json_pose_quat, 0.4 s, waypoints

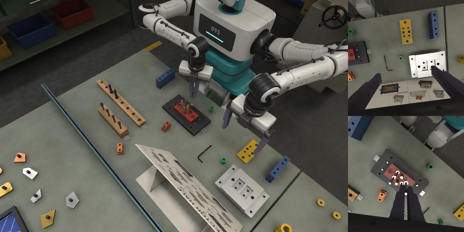R 359 91 169, 0 0 -100, -50 87 0, 7. L 435 393 261, 0 0 -100, 0 100 0, 128. Base. Camera 893 542 983, -39 -42 -82, -74 67 1
{"right": {"position": [0.359, 0.091, 0.169], "rotation": [0.002, -0.259, 0.966, 0.002], "gripper": 0.007}, "left": {"position": [0.435, 0.393, 0.261], "rotation": [0.000, -0.001, 1.000, 0.000], "gripper": 0.128}, "base": [0.000, 0.000, 0.000]}

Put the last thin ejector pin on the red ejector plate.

{"right": {"position": [0.360, 0.090, 0.121], "rotation": [0.001, -0.259, 0.966, 0.003], "gripper": 0.000}}
